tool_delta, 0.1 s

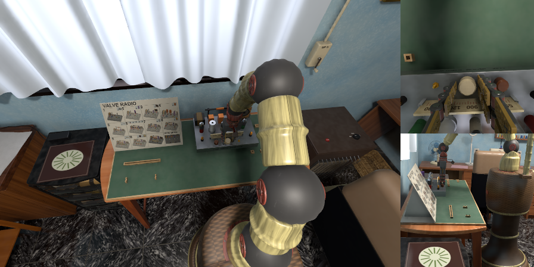R 166 869 566, 0 100 0, -99 0 -12, 44. Base. Camera 959, 0 82 58, 100 0 0

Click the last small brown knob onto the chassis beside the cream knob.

R500498485 B500500500
